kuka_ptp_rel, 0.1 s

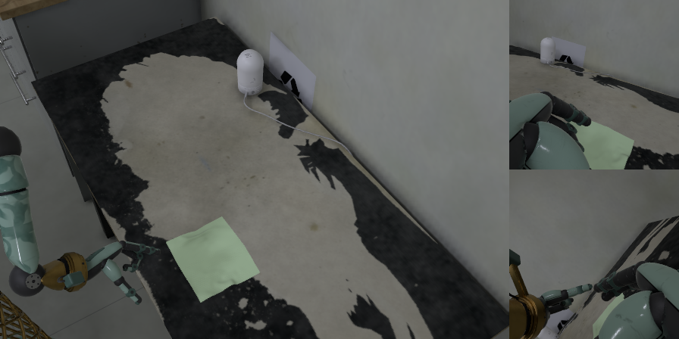R joints 120 64 27 119 60 -44 -63, 358 -84 163, -24 96 15, 97 25 -6, 81, tips 13 -10 103, 18 89 104, 3 90 105. L joints 141 -9 44 106 90 81 25, 458 90 155, 82 0 -58, 0 -100 0, 61, tips 12 10 103, 12 -89 104, 5 -37 62. Torso joints 537. Camera 754 -357 1051, -14 63 -77, 97 23 1

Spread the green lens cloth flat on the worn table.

END
